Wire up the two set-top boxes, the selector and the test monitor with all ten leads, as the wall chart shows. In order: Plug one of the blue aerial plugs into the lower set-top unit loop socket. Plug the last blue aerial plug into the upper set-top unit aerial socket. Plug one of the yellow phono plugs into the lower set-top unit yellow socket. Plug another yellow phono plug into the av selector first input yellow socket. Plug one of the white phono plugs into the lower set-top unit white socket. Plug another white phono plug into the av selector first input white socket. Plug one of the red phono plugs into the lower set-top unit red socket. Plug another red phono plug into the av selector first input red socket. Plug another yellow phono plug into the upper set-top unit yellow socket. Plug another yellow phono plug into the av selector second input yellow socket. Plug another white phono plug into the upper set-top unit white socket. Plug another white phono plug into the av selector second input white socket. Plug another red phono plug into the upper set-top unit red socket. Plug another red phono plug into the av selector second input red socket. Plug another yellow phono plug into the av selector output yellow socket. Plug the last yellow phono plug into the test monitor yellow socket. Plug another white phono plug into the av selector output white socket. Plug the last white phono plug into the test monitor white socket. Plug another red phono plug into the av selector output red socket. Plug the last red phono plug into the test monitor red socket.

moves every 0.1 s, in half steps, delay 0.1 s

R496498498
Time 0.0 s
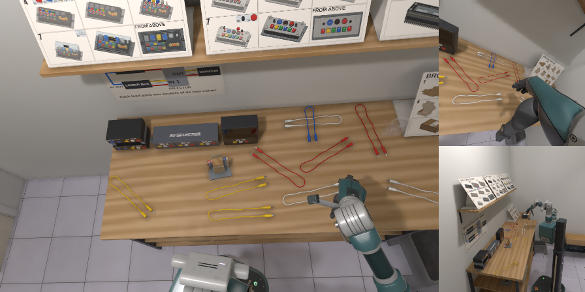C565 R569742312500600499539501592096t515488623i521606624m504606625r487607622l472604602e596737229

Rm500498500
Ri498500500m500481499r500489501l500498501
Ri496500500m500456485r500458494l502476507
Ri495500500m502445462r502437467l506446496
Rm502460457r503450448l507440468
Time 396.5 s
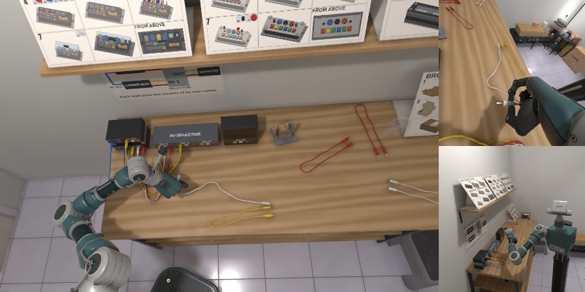C565 R424785341499593537579523444000t516535606i524554607m506545563r490543556l478542551e335760299

R383498513503454516500i498489493e470516425
R386504532502454517500t504511495i498490494e502552439
R393510545501456516500t505512494i500489493e532574461
R402514561499460514500e550576487
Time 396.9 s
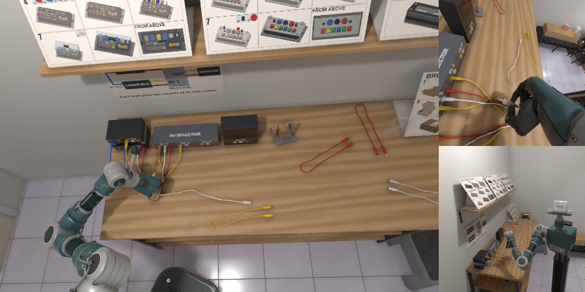C565 R399786347477591534590533473000t518535606i519555608m506545563r490543556l478542551e333768285

R410516570498462513500t502513493e558566510
R423514567498466513500e538532522
R436512557498474510500e503492521
R454508544500482508500e489476518
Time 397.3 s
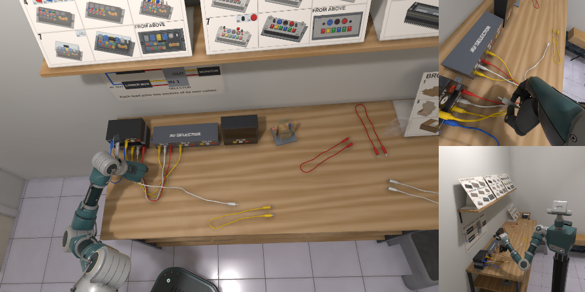C565 R382789362462589525591540494000t518535606i519555608m506545563r490543556l478542551e340775287

R470504530500486506500
R488500514
Rt501509496i502492495
R501498499t501506498i501495497
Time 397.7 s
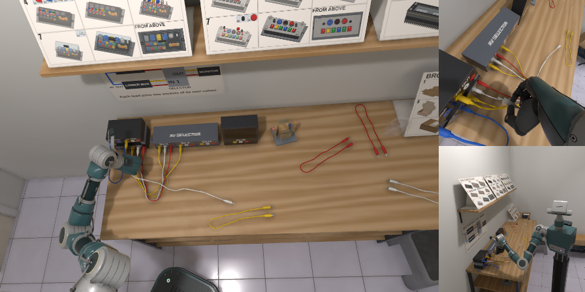C565 R377790366459588522591542500000t518535606i519555608m506545563r490543556l478542551e339773289

hold
hold
Rt501506497
hold
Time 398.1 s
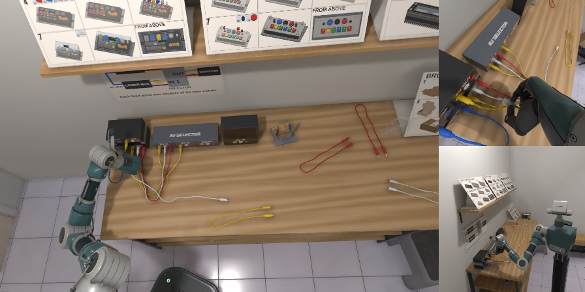C565 R377790366459588522591542500001t518534607i519556608m506545563r490543556l478542551e339773289

R503498497
hold
hold
hold
R498506513
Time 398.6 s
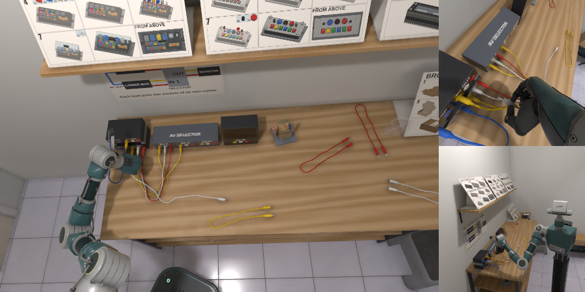C565 R377790366459588522591542500001t518534607i519556608m506545563r490543556l478542551e339773289

R491514529
R488520543
R486520550
R490516549
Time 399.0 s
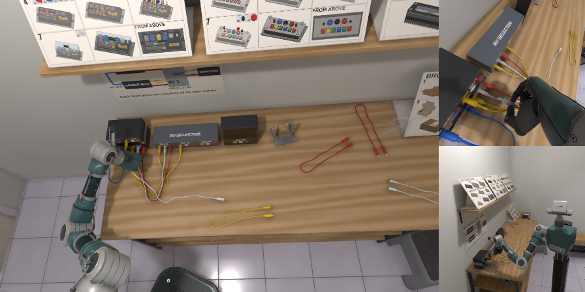C565 R375793373459588522591542500001t518534607i519556608m506545563r490543556l478542551e340772293

R495512542t501507497i501494497
R500506533t501508496i502493496
R500500521
Ri501493496
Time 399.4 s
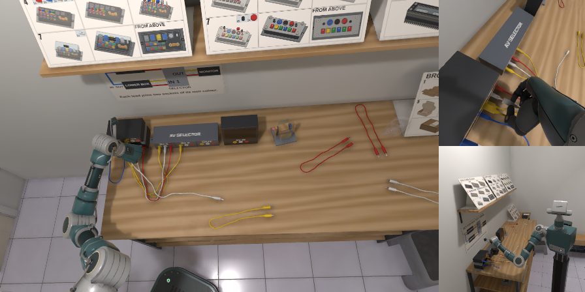C565 R374796382459588522591542500001t518535607i519556608m506545563r490543556l478542551e342770298

R500498500
hold
hold
hold
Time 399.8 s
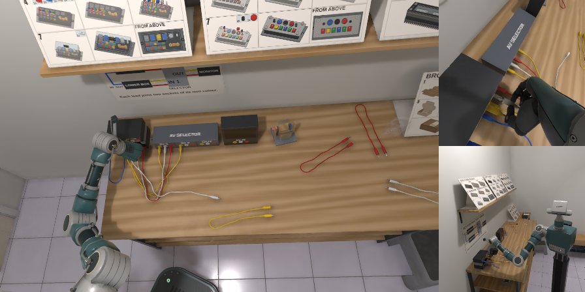C565 R374796383459588522591543500001t518535606i519556608m506545563r490543556l478542551e342770299

hold
R501498501
R500498506
R501498510
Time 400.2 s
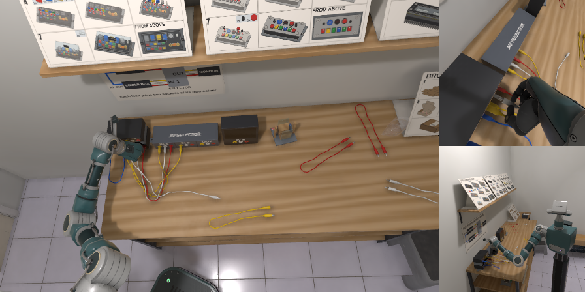C565 R374796384459588522591542500001t518535606i519556608m506545563r490543556l478542551e343770299

R501498510
R501498507
R501498507
R501498507
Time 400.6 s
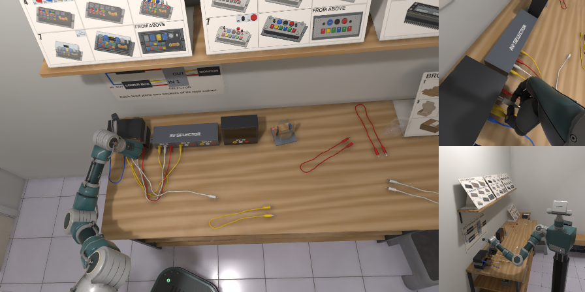C565 R374796386459588522591543500001t518535606i519556608m506545563r490543556l478542551e343769301

R500498506
R501498504t501509496i501492496
Rt502510495i502491495
Rt502511494i502490494
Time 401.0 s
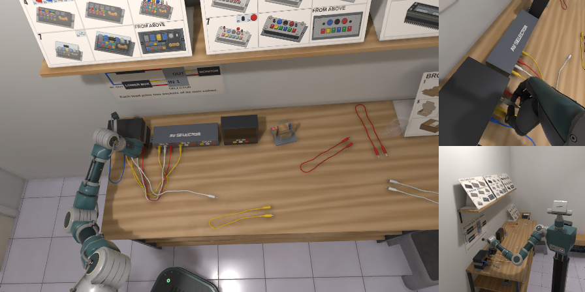C565 R374796387459588522591543500000t517535606i519556608m506545563r490543556l478542551e344769302

Ri502489494
R499498501t503513493i503487492
R498498507t503520488i504481487m500500501
R496496514t504521487i505480486
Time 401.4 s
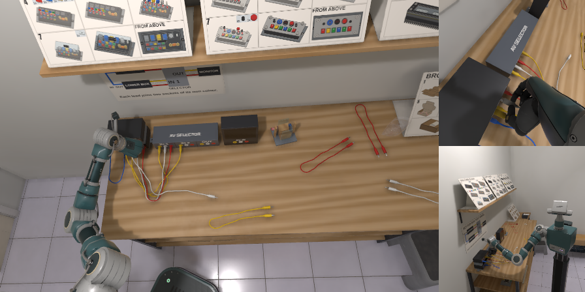C565 R374796388459588522590543500000t517535606i519556608m506545563r490543556l478542551e344769302

R498498515
R498498515501500499500i505479485m500500499
R499498517
R499498517
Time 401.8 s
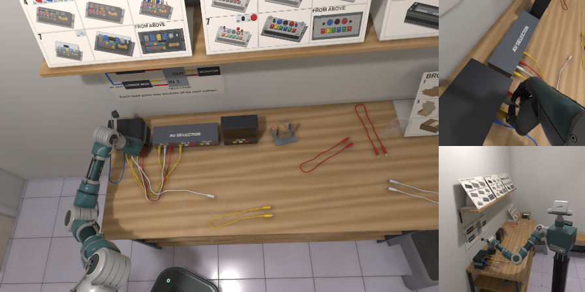C565 R374796390459588523591542499000t517536606i519556608m506545563r490543556l478542551e344768304

hold
R499496511
hold
hold
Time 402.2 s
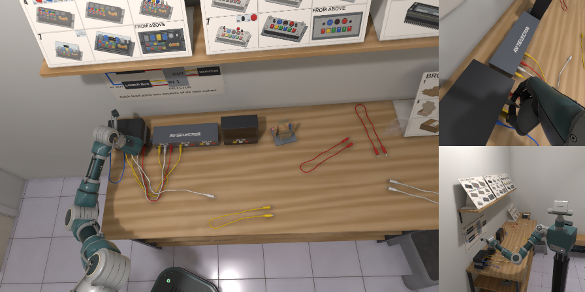C565 R374796390459589522591542499000t516536606i519556608m506545562r490543556l478542551e345768304

R500498500t502511494i502488493
R501498489t501500500i500499500
R501498489t500499500i499501500
Rt499499500
R500498492t499498500i499502499
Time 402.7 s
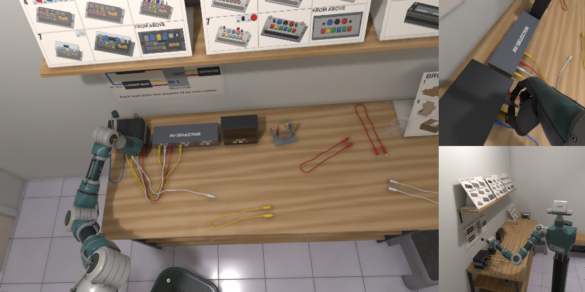C565 R374796390459588523591542499001t517535606i519558609m506545562r490543556l478542551e344768303

Rt499497501i499502499
Rt499492500i498508499m500499504r500498503l501498502
Rt501495500m500499506r500499503l500499503
R504492496t501498500i499505500m500501507r500498506l501498505
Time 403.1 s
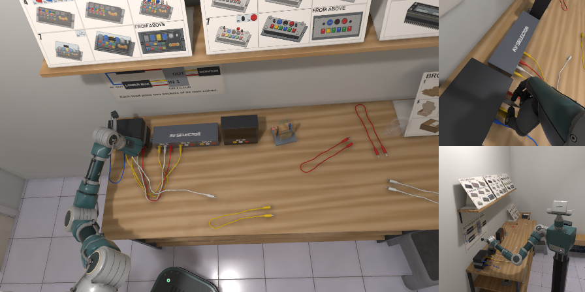C565 R373796389459588523591542500010t516529606i518563608m506544565r490542558l478541552e344768302

R507484493i500501500m500500506r500500504l500499504
R512472484t501501500i500499500m500500505r500499503
R514464471m500499504r500500502l500500502
R512460454503500500500m500500502r500500502
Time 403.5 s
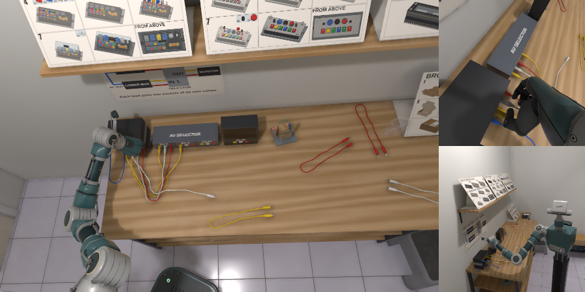C565 R375792387459588523591542500011t517529607i517566608m506544572r490541562l478540557e343768302

R509458441506500500500m500500501r500500502l501500502
R507466442506500500500m500500501r500500502
R507474456
R504486478r500499501
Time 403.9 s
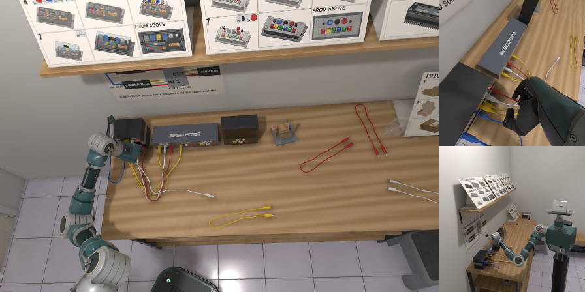C565 R377784376459588526591542501010t518529606i517565608m506543574r490541565l479540559e340769296

Rr500499501
R502500496l500499501
hold
R503500495501502499500t500499500
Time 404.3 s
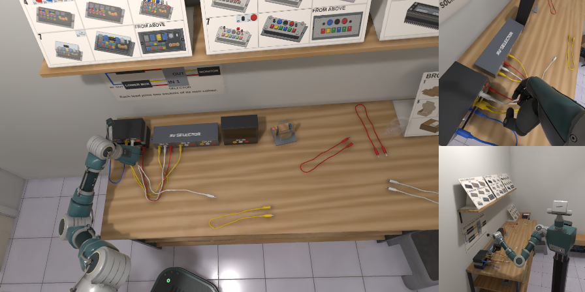C565 R377783374459588525591542501010t518529606i517565608m506543574r490540566l479539560e339769296

R518504490502512496500
R536510481500526494500
R557516471498542491500
R571522463498554489500
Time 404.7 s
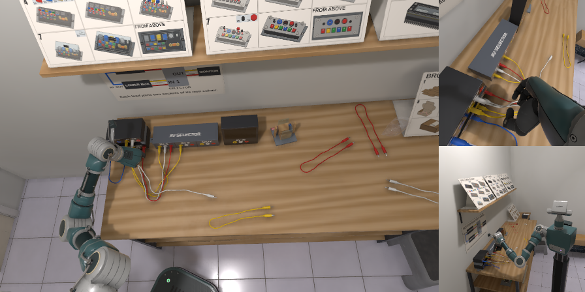C565 R382785372466589531591539489011t517528606i517565608m506543574r490540566l479539560e340771294

R579524459496560487500e499502499
R580526458495560486500e498496507
R579524459494560487500e506496516
R580524460492560488500e506484527
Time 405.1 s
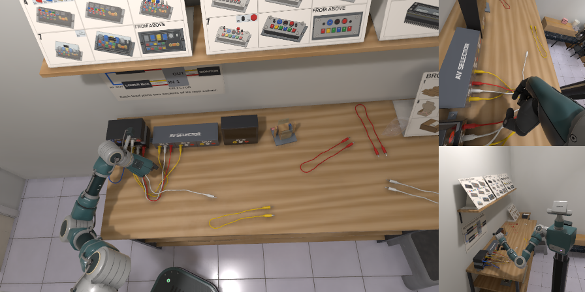C565 R400790364489592538581530450011t517528606i517565608m506543574r490540566l479539560e341771295

R581524462491560490500e508478539
R580526460489560491500e510470547
R582524459488562492500e515462559
R582524459486562494500e528464567
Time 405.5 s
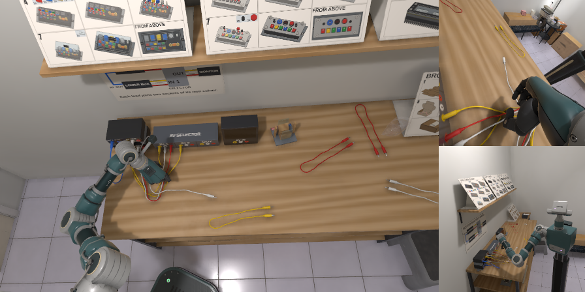C565 R417796355511594531553521418011t517528606i517565608m506543574r490540566l479539560e342765304

R583524461486560494500e541466573
R583524463486560496500e554470575
R583524461486560496500e568468579
R581524462486558499500e579468577
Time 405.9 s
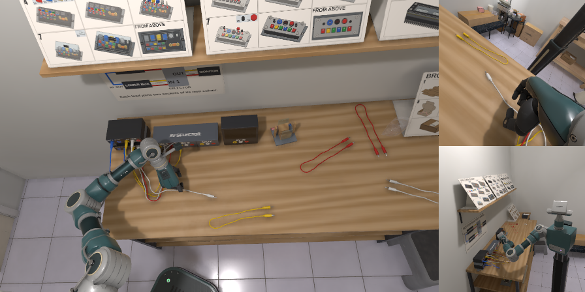C565 R435802346524596513512511401011t517528606i517565608m506543574r490540566l479539560e353758320

R573520464487552501500e583470568
R562516471490544501500e579468558
R544512477493532501500e563476540
R529508485496522501500
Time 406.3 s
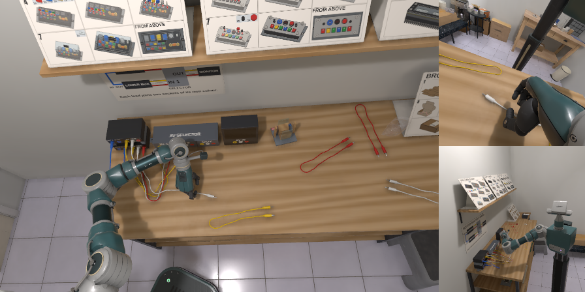C565 R450806339526597496476502403011t517528606i517565608m506543574r490540566l479539560e368752332

R515502489
hold
R500498497500500500500
hold
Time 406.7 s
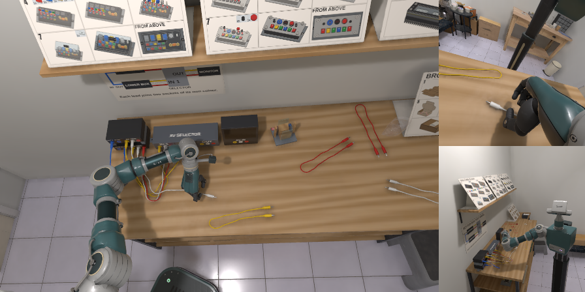C565 R452807337525597493470501405011t517528606i517565608m506543574r490540566l479539560e371752333

R503502497
R510512493
R517524492500498500500
R523534493500496500500
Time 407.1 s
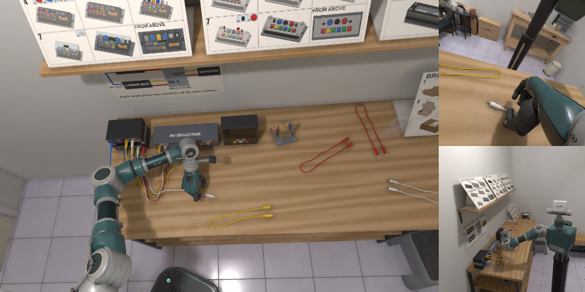C565 R453809337525597492470500405011t517528606i517565608m506543574r490540566l479539560e373753333

R525540491
R519536491500498500500
R513530494
R507522496
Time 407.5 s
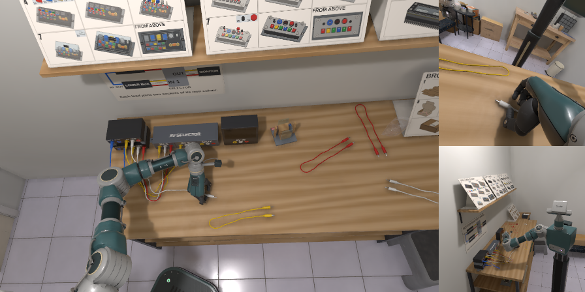C565 R458816336525597492472500404011t517528606i517565608m506543574r490540566l479539560e377757332

R503514497
R500506497
hold
hold
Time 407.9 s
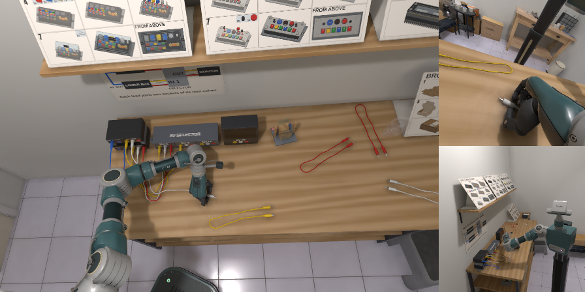C565 R458819336525596493472500404011t517528606i517565608m506543574r490540566l479539560e377758332

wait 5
R499500496
R499504496501498501500
R499508496
R500508497
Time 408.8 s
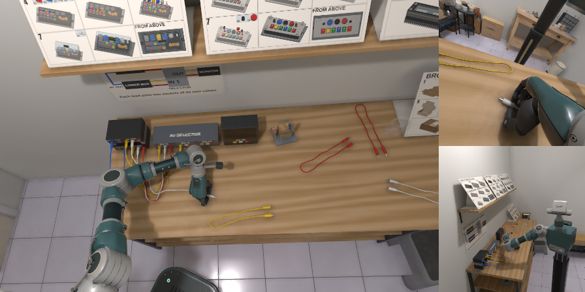C565 R458820335525597493473500404011t517528606i517565608m506543574r490540566l479539560e377758332

R500508497
R500510497
R500498497i500501500
hold
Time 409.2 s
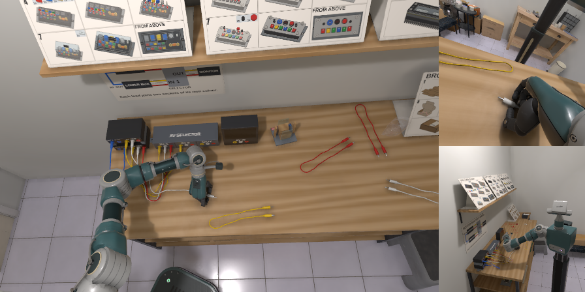C565 R458821335525597493473501404011t518528606i517565608m506543574r490540566l479539560e377758332

hold
hold
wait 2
R502500496t500504500i500496500
R503502497t500505500i501495500
